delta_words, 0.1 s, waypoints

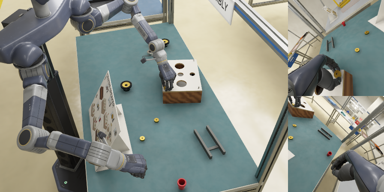R -80 950 573, 0 100 0, 94 0 34, 0, tips 15 43 124, 24 50 125, 6 51 125, -10 41 60, -21 41 55. L 67 1078 1190, 0 100 0, -50 0 87, 18, tips 14 -30 124, 24 -62 126, 5 -63 126, -11 -43 56, -22 -41 51. Base. Camera 2012, -4 69 72, 100 5 0

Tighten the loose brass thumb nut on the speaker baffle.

R right 0 tipaway 0 open 1t501503499i498497499m500498499r500500500l501499500 L right 0 cw 13 close 15t500485495i499508497m500509497r501501500l500500500 B500500499
